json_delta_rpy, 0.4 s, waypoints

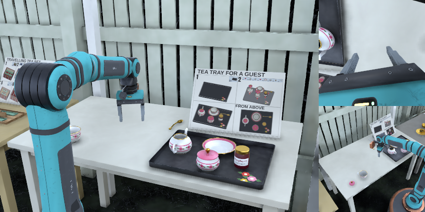R 515 305 136, 0 -1 -100, -78 63 -1, 82. Camera -222 -854 720, 57 74 -36, 78 -62 -4

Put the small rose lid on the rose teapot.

{"arm": {"position": {"x": -72.9, "y": 106.9, "z": -1.5}, "rotation": {"roll": 0.3, "pitch": 0.4, "yaw": 2.4}, "grip": 0.65}}
